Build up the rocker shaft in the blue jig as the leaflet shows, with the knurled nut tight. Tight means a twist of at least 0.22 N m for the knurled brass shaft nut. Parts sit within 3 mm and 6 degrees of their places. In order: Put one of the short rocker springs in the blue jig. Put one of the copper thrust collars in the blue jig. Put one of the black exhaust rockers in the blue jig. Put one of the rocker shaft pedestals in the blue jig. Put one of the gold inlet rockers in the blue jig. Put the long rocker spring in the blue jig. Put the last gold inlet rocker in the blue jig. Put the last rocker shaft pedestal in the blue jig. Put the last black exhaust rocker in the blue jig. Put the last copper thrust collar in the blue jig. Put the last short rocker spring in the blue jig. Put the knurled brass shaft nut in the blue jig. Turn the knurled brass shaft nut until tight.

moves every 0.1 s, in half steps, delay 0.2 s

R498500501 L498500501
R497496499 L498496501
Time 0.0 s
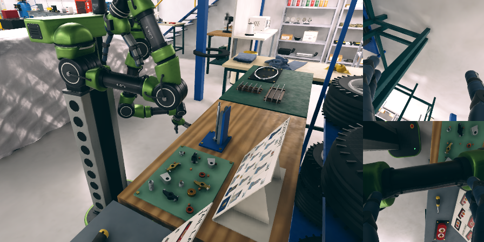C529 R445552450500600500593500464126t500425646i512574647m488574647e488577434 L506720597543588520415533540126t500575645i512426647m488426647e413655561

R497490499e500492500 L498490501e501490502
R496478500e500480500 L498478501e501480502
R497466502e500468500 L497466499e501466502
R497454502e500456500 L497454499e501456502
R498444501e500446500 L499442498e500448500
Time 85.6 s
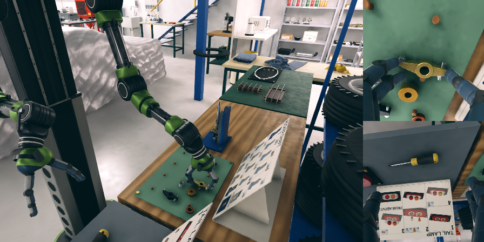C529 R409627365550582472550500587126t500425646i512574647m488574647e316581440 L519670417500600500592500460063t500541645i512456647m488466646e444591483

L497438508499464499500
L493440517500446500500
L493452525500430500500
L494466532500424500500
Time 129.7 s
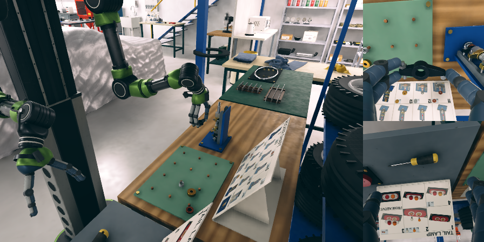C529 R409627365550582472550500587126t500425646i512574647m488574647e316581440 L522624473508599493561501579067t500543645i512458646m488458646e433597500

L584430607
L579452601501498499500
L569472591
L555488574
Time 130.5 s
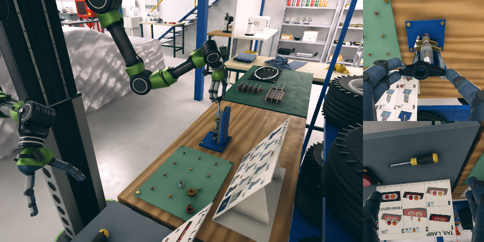C529 R410627365550582472550500587126t500425646i512574647m488574647e316581440 L545610501508599494560500580067t500543645i512458646m488458646e453592502

L499498501
hold
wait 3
L496496498
hold
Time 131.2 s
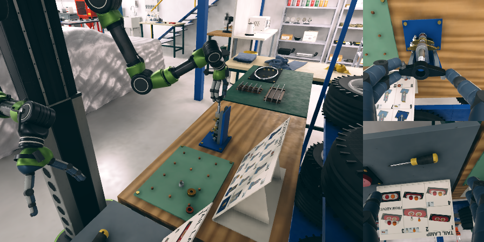C529 R410627365550582472550500587126t500425646i512574647m488574647e316581439 L546610503509599494560500580067t500543645i512458646m488458646e454591503

hold
L494498500
hold
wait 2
L499510501500498500500
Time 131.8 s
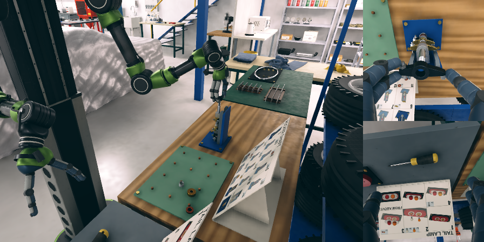C529 R410627365550582472550500587126t500425646i512574647m488574647e316581439 L546610503509599494560500580067t500543645i512458646m488458646e453591503

L499522501499496501500
L499532501
L499536501
L499538501
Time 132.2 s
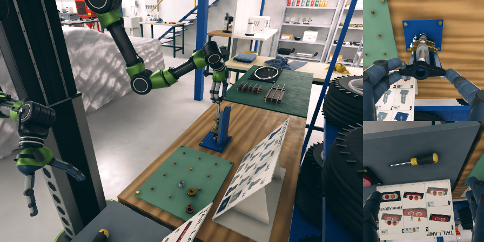C529 R410627365550582472550500587126t500425646i512574647m488574647e316581439 L546612503508599494559500581067t500543645i512458646m488458646e453591503

L496540501
L496542501
L496544501
L497546500
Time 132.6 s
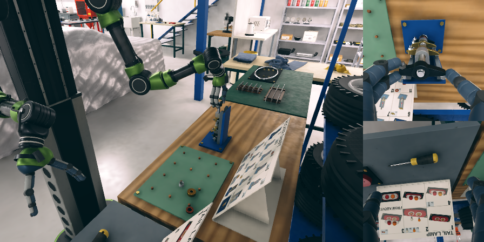C529 R410627365550582472550500587126t500425646i512574647m488574647e316581439 L546618503508599493558501581067t500543645i512458646m488458646e451592503

L497544500t500493500i500506500m500506500
L497532500t500498500i500502500m500502500
Lt500501500i500499500m500499500
Lt500502500i500498500m500498500
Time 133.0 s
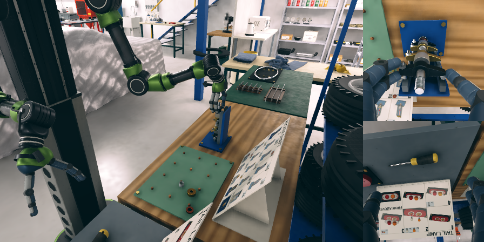C529 R410627365550582472550500587126t500425646i512574647m488574647e316581439 L546626503508599494558501581068t500543645i512458646m488458646e449593503

Lt500503500i500496500m500496500
hold
Lt500502500m500498500
Li500499500
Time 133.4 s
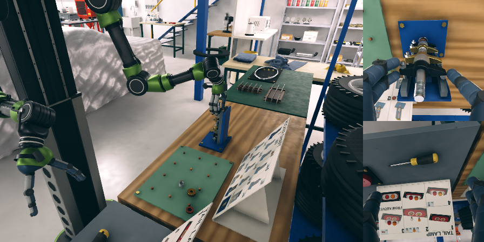C529 R410627365550582472550500587126t500425646i512574647m488574647e316581439 L546627503508599493558501581073t500545645i512455647m488455646e448593503

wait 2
L481482512
L462468526
L432456544
L410456550
L400462529
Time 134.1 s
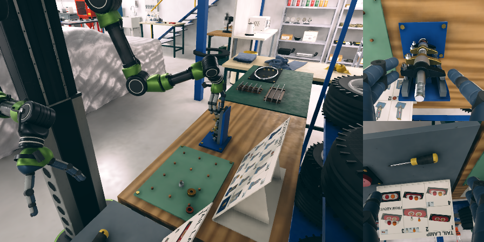C529 R410627365550582472550500587126t500425646i512574647m488574647e316581439 L544625504508599493558501581075t500547645i512454647m488454646e447594504

L405472501
L425482478
L445492468
L469496474
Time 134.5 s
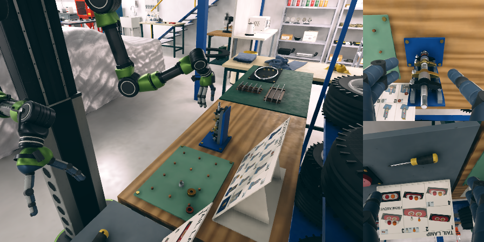C529 R409627365550582472550500587126t500425646i512574647m488574647e316581439 L530619509509599493558500581075t500547645i512454647m488454646e436596506

hold
hold
L497500500500500500500
hold
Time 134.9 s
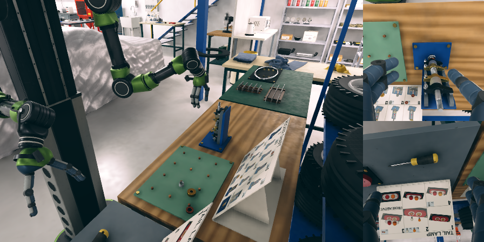C529 R409627365550582472550500587126t500425646i512574647m488574647e316581439 L523618505508599494558500581075t500547645i512454647m488454646e430597506

hold
hold
Lt500505501i500496501m500496501
Lt500514502i500487502m500487502
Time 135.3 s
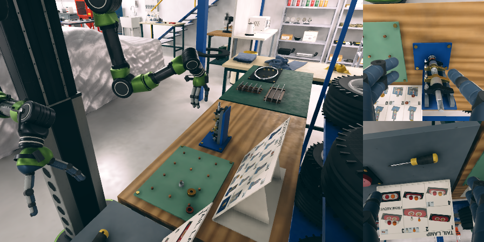C529 R409627365550582472550500587126t500425646i512574647m488574647e316581439 L523618505508599494558500581075t500547645i512454647m488454646e430597506

Lt500522501i500479501m500479501
Lt500522500i500480500m500480500
Li500484499m500484499
Lt500508498i500490498m500490498
Li500495499m500495499
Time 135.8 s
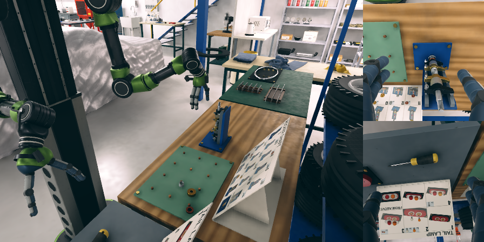C529 R409627365550582472550500587126t500425646i512574647m488574647e316581439 L523618505508599494558500581114t500567647i512436648m488436648e430597506

hold
L497500497t500497500i500504500m500504500
L495504483500504500500t500488500i500512500m500512500
L492512461500508500500t500488500
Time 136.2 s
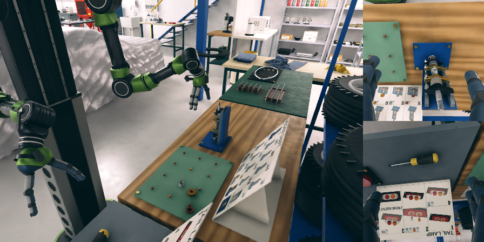C529 R409627365550582472550500587126t500425646i512574647m488574647e316581439 L523618505508599494558500581126t500575645i512426647m488426647e430597506

L490522437501512501500t500489499i500510499m500510499
L485530417501516501500t500489499i500510499m500510499
L485536401503522500500t500488500i500511500m500511500
L481538391503526500500t500487500i500512500m500512500
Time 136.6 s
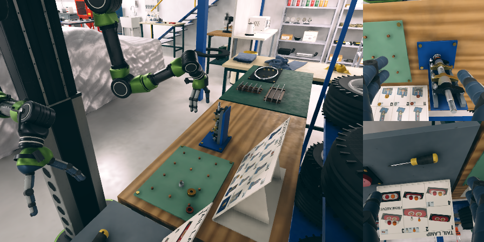C529 R409627365550582472550500587126t500425646i512574647m488574647e316581439 L522620499508600494562500579104t500561645i512440647m488440647e429597505

L482542386503530500500t500487497i500512499m500513498
L480542384501532501500t500488493i500512495m500512495
L480542384501534501500t500487487i500512490m500513489
L480542384501536501500t500487487i500513485m500513486
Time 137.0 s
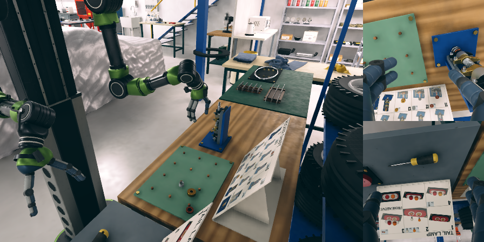C529 R409627365550582472550500587126t500425646i512574647m488574647e316581439 L520627482507600495572499569075t500546644i512454646m488454646e428598504

L482542383501536501500t500488490i500511488m500511489
L482542383503538500500t500490495i500511493m500510494
L482542383501538499500t500500499i500499501m500499500
L480542381501538499500t500495498i500504499m500504498
